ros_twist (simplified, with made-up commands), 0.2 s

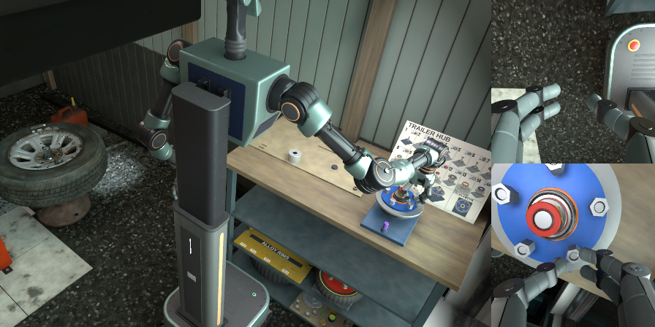R 433 -596 1002, 0 1 -100, 52 -85 -1, 14, tips 0 -16 145, 12 15 146, -12 15 146. L 104 330 659, -2 12 -99, -8 -99 -12, 30, tips 0 24 145, 12 -23 147, -12 -23 147. Base. Camera -889 -731 2028, 64 45 -62, 61 -79 6

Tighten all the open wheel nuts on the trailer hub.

right_twist: {linear: {x: 0.016, y: -0.005, z: 0.077}, angular: {x: 0.01, y: 0.01, z: 0.17}}
right_gripper: {position: 0.023}
right_thumb: {thumb_x: 0.000, thumb_y: -0.021, thumb_z: -0.003}
right_index: {index_x: 0.000, index_y: 0.026, index_z: 0.002}
right_middle: {middle_x: 0.000, middle_y: 0.024, middle_z: -0.001}
left_twist: {linear: {x: 0.000, y: 0.000, z: 0.000}, angular: {x: 0.00, y: 0.00, z: 0.00}}
left_gripper: {position: 0.030}
left_thumb: {thumb_x: 0.000, thumb_y: 0.000, thumb_z: 0.000}
left_index: {index_x: 0.000, index_y: 0.000, index_z: 0.000}
left_middle: {middle_x: 0.000, middle_y: 0.000, middle_z: 0.000}
cmd_vel: {linear: {x: 0.000, y: 0.000}, angular: {z: 0.00}}
